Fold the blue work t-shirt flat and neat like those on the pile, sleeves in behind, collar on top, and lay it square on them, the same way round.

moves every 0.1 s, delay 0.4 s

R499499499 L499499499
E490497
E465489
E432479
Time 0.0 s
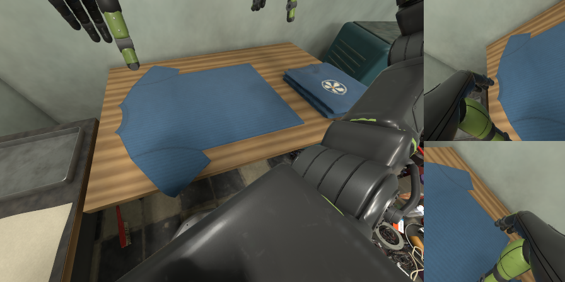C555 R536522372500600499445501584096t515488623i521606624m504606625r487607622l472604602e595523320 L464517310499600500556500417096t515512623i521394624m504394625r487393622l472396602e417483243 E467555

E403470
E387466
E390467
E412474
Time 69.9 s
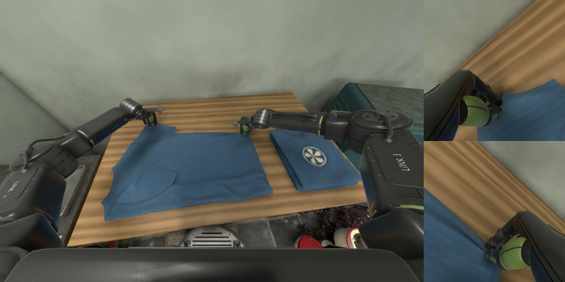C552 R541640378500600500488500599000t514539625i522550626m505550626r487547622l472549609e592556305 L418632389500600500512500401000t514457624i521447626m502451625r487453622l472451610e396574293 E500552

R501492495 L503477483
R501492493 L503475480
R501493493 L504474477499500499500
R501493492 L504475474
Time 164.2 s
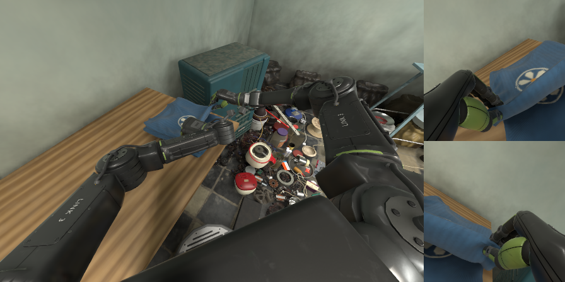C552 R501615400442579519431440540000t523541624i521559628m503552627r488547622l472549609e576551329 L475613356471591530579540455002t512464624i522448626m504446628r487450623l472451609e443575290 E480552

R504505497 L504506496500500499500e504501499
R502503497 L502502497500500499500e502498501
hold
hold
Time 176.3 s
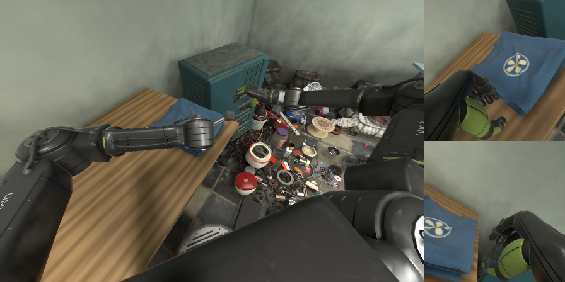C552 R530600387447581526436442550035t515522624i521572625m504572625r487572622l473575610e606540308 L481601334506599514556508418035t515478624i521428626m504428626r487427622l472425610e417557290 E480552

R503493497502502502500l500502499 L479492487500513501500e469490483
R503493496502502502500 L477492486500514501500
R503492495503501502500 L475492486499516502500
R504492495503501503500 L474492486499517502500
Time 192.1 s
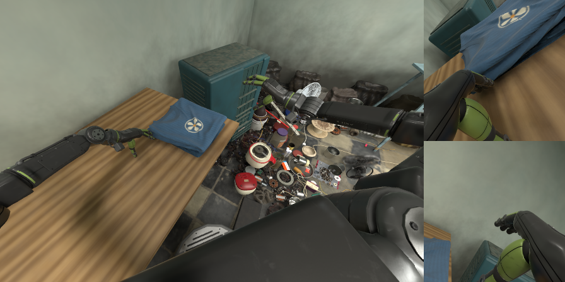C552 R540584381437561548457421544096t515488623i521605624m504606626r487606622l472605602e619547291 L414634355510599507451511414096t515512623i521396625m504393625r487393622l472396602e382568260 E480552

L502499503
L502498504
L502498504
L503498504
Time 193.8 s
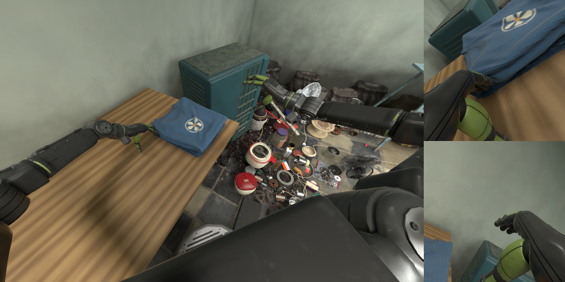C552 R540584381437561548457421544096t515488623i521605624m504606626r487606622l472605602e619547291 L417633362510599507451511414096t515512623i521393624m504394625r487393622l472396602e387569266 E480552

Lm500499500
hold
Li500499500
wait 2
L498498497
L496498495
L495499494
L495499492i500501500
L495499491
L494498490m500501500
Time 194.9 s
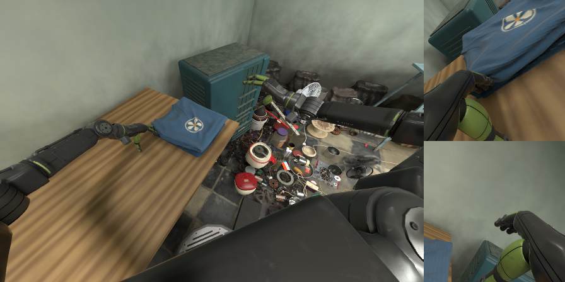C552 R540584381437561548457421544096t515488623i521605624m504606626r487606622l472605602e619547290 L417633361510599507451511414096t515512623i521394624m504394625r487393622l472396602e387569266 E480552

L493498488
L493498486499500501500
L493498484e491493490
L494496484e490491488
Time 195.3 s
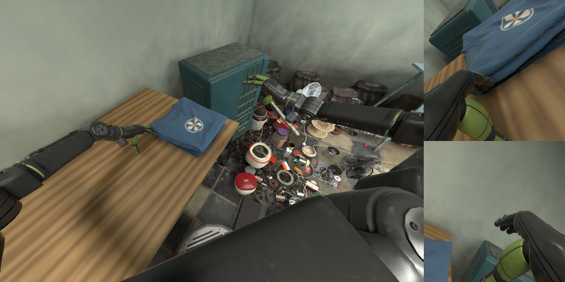C552 R540584381437561548457421544096t515488623i521605624m504606626r487606622l472605602e619547291 L415633359510599507451511414096t515512623i521395624m504393625r487393622l472396602e385569263 E480552

L494491482500499501500
L495485479500498502500
L496477478500498502500
L496471477500498502500
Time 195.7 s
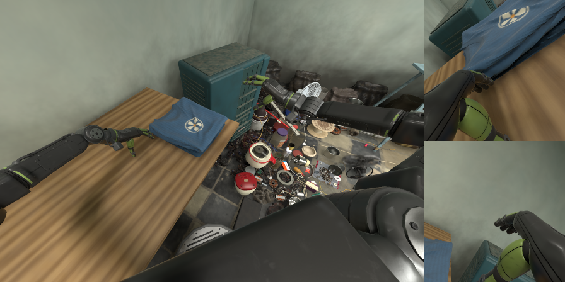C552 R540584381437561548457421544096t515488623i521605624m504606626r487606622l472605602e619548291 L413633353509599506451510414096t515512623i521395624m504394625r487393622l472396602e381567259 E480552

L496467476500498503500
L497467476499498503500
L498469477499497502500
L499471478499497501500
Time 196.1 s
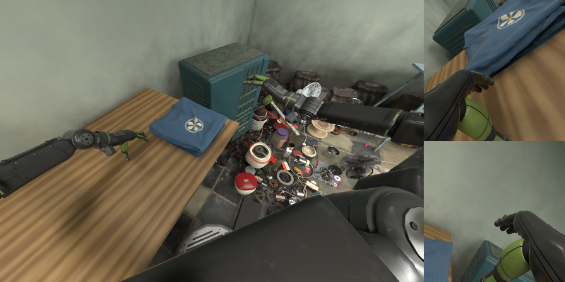C552 R540584381437561548457421544096t515488623i521605624m504606626r487606622l472605602e619547291 L411627345507600506452509413096t515512623i521395624m504394625r487393622l472396602e375561251 E480552

L500472478498498501500e494483484
L501473479498498501500
L503474480498497501500
L504476480498497500500
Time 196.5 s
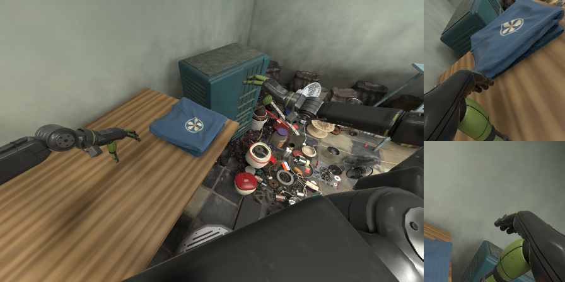C552 R540584381437561548457421544096t515488623i521605624m504606626r487606622l472605602e619547291 L409613335502600506455507411096t515512623i521395624m504394625r487393622l472396602e370553242 E480552

L504477482498498500500
L504479484498499501500
L503481485498499501500
L503483487498498500500
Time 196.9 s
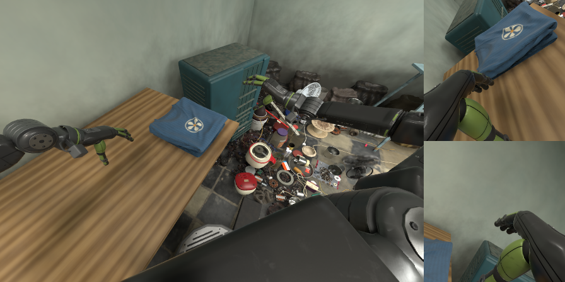C552 R540584381437561548457421544096t515488623i521605624m504606626r487606622l472605602e619547291 L410602326501600504459504409096t515512623i521395624m504394625r487393622l472396602e368547234 E480552

L503486489
L503488491500499500500
L502493494
hold
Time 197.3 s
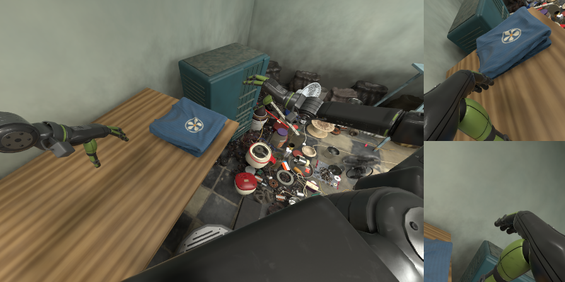C552 R540584381437561548457421544096t515488623i521605624m504606626r487606622l472605602e619547291 L412593319500600501461501408096t515512623i521395624m504394625r487393622l472396602e367544229 E480552

hold
hold
hold
hold
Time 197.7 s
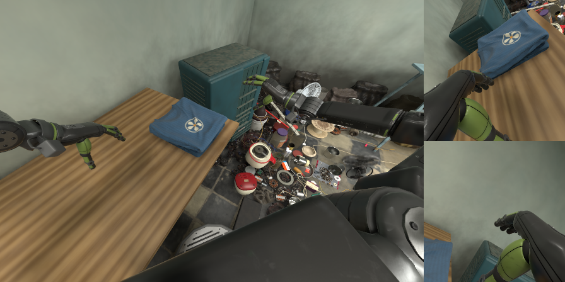C552 R540584381437561548457421544096t515488623i521605624m504606626r487606622l472605602e619547291 L413589316500600501463500407096t515512623i521395624m504394625r487393622l472396602e367543227 E480552

hold
hold
hold
hold
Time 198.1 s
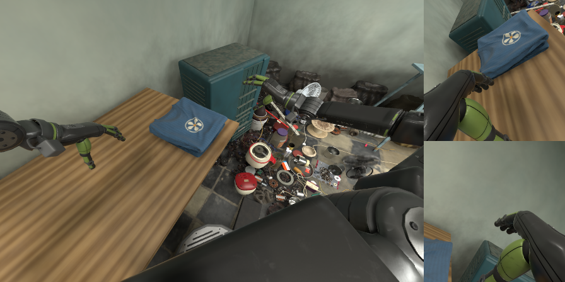C552 R540584381437561548457421544096t515488623i521605624m504606626r487606622l472605602e619547291 L413589316500600500463500407096t515512623i521395624m504394625r487393622l472396602e367543227 E480552

hold
hold
hold
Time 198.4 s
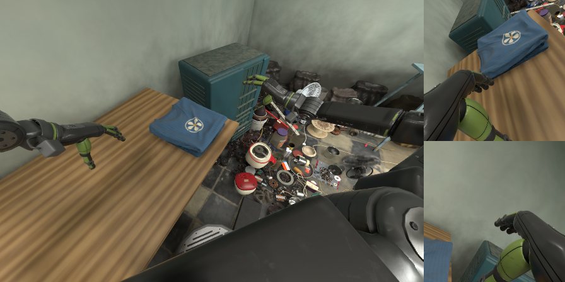C552 R540584381437561548457421544096t515488623i521605624m504606626r487606622l472605602e619547291 L413589316500600500463500407096t515512623i521395624m504394625r487393622l472396602e367543227 E480552

hold
hold
hold
hold
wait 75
done
